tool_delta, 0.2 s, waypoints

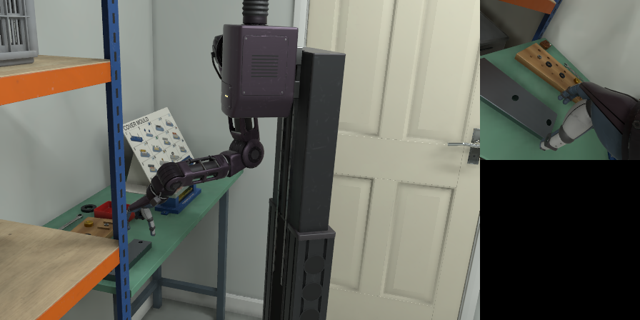R -272 598 1211, 0 100 1, -95 0 32, 72, tips 13 -3 105, 20 81 105, 5 82 105, -9 34 55, -18 32 50. Base. Camera 663, 1 30 96, 100 -4 0

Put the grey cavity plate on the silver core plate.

R547500505500501497499t500500500i500500500m500500500r500500500l500500499
